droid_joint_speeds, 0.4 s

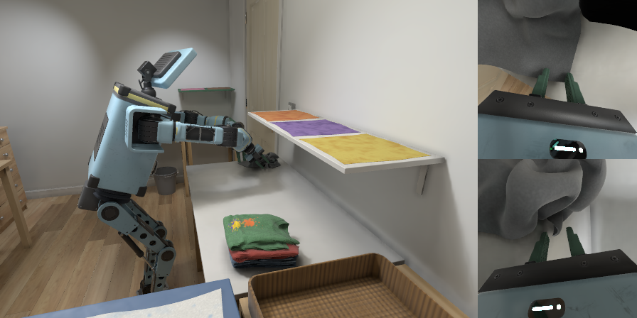R joints 105 12 -103 65 -137 64 -2, 711 -109 37, 64 -19 -74, 72 -20 67, 35. L joints 103 7 -88 47 87 -74 -41, 643 56 26, 3 -16 -99, -98 -18 0, 32. Torso joints 419. Base. Camera -117 -1399 598, 43 84 -33, 89 -46 -1

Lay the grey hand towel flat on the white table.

[-0.03, -0.09, 0.02, -0.27, 0.05, -0.13, -0.15, 0.68, -0.02, 0.01, 0.01, 0.00, 0.00, 0.03, -0.01, 0.71, 0.000, 0.000, 0.000, 0.000]
